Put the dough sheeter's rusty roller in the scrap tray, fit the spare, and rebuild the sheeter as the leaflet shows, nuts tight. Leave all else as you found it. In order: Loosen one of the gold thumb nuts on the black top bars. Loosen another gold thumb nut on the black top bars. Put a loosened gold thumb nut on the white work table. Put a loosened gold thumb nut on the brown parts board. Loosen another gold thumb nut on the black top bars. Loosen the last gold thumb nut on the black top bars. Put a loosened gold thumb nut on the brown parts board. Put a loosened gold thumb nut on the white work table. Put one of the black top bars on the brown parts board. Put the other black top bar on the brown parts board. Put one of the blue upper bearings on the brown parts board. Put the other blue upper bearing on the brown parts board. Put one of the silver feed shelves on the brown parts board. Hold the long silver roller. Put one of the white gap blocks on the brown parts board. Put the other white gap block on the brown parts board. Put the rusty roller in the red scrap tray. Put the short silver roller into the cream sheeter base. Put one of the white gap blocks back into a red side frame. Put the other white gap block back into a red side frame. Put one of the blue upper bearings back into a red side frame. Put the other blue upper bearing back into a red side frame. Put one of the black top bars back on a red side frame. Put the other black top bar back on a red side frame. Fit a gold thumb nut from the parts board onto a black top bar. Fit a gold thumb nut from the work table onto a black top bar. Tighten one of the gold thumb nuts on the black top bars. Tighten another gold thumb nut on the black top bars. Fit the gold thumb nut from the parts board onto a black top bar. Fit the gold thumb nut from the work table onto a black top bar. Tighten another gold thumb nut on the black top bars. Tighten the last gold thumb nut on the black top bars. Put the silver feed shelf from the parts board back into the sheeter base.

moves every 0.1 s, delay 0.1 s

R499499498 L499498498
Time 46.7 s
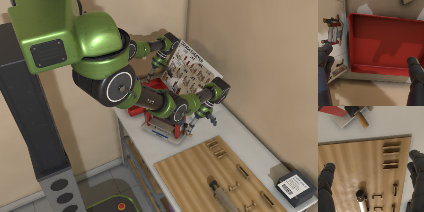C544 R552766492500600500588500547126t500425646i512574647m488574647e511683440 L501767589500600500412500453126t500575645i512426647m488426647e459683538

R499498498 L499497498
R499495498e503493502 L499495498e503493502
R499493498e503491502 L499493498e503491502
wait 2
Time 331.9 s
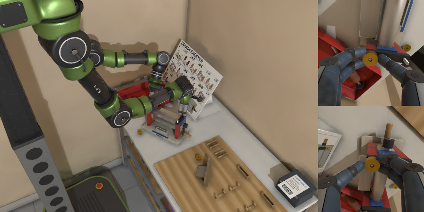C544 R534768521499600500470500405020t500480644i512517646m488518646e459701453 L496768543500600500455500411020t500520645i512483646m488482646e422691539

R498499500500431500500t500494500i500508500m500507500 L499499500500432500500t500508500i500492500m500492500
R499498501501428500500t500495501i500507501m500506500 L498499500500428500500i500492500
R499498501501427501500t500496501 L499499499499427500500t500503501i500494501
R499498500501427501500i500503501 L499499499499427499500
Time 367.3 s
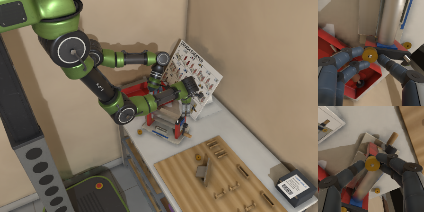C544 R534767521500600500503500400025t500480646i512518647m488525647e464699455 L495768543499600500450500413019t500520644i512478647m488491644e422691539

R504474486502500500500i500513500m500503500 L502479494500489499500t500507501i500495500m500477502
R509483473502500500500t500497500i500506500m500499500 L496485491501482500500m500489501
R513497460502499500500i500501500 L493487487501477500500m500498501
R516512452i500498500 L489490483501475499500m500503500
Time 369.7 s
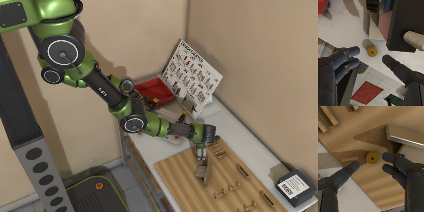C544 R550792473500600500507500400039t500471646i512527647m488527647e476696442 L476788519498600500586502449039t500528645i512473647m488472646e379706526

L498517492500480498500
L498513495500486499500
hold
hold
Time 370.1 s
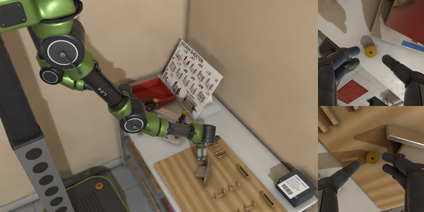C544 R550792473500600500507500400039t500471646i512527647m488527647e476696442 L475793517500600500595501468039t500528645i512473647m488472646e378706526

R499499500
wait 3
L499500501
hold
hold
L499500501
hold
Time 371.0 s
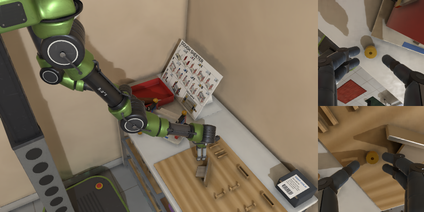C544 R550792473500600500507500400039t500471646i512527647m488527647e476696442 L475794517500600500595500470039t500528645i512473647m488472646e378706526

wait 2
R499506500 L499507500
R498513499 L499514499
R499518499 L499519498
R499518499 L499518498
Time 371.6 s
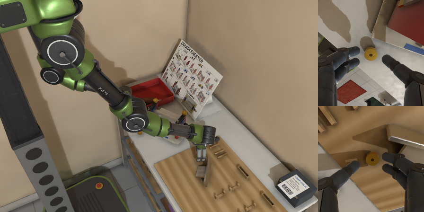C544 R550795473500600500507500400039t500471646i512527647m488527647e478695442 L475797517500600500595500470039t500528645i512473647m488472646e379706526

R499512499 L499513499
R498506499
hold
hold
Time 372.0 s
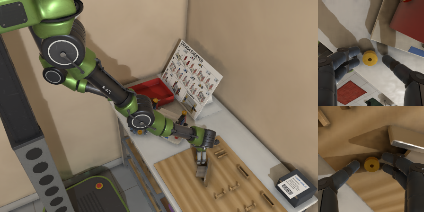C544 R550799472500600500507500400039t500471646i512527647m488527647e483692443 L475801516500600500595500470039t500528645i512473647m488472646e381706526

hold
Rt500509500i500491500m500491500 Lt500492500i500508500m500508500
Rt500513500i500488500m500487500 Lt500489500i500512500m500512500
Rt500512500i500488500m500488500 Lt500488500i500512500m500512500
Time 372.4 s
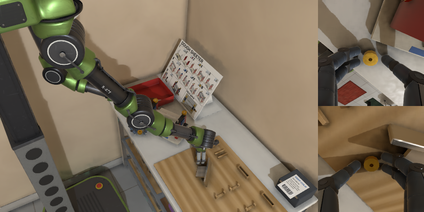C544 R550799472500600500507500400031t500475646i512524647m488524647e483692443 L475801516500600500595500470032t500525645i512476647m488476647e381706526

Rt500506498i500495499m500495499 Lt500498500i500502500m500502500
Rt500510496i500492497m500492497 Lt500495498i500504498m500504498
Rt500513494i500490496m500490496 Lt500490496i500507497m500508497
Lt500488495i500509496m500510496
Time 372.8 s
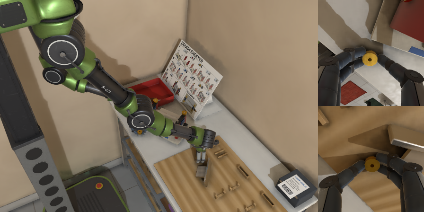C544 R550799472500600500507500400017t500483645i512517647m488517647e483692443 L475801516500600500595500470019t500519645i512483646m488481646e381706526

Rm500490496 Lm500510497
R499495501m500489496 L499496500
R499490501i500490496 L499491500i500508498m500511497
R497481502500496500500 L499483500
